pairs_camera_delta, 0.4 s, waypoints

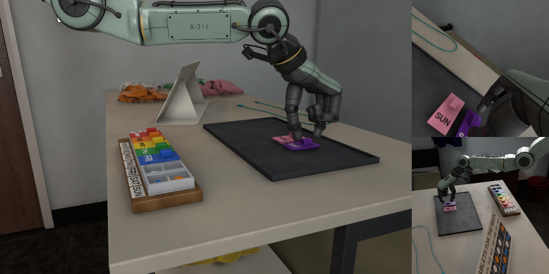R 228 -12 668, 3 96 29, 94 -12 31, 18, tips 20 31 149, 20 82 150, 8 53 89, -14 48 80. Base. Camera 230, -3 -96 -29

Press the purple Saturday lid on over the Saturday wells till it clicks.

position x=+0 y=+10 z=+3 rotation rx=-0.2 ry=+0.1 rz=-0.3 grip=+1 thumb thumb_x=-1 thumb_y=+0 thumb_z=+0 index index_x=+0 index_y=-1 index_z=-1 middle middle_x=+0 middle_y=+0 middle_z=+0 ring ring_x=+0 ring_y=+0 ring_z=+0 | base forward=+0 left=+0 turn_left=+0.0
